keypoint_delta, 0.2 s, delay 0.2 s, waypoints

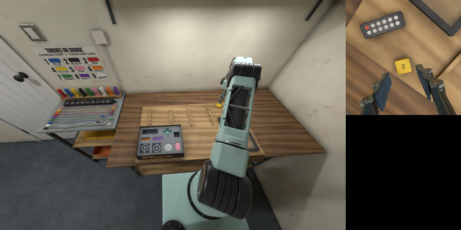R 382 628 666, 0 100 0, -55 0 -83, 53. Base. Camera 725, 0 78 63, 100 0 0

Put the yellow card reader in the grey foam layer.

R500530499501499501500500502 B500500500
